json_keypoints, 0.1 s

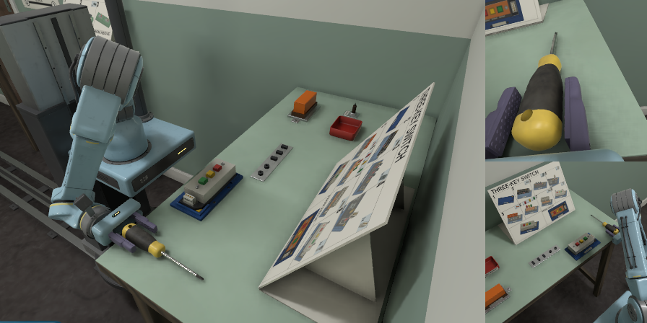R 455 -296 16, 100 -1 -5, -1 -100 0, 46. Camera 856 -500 513, -44 67 -61, 84 54 -2
{"arm": {"points": [334.9, -295.4, 22.2, 455.0, -263.2, 16.3, 454.5, -329.6, 16.4]}}

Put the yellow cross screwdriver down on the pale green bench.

{"arm": {"points": [316.6, -295.2, 22.5, 436.8, -263.0, 16.8, 436.2, -329.5, 16.9]}}
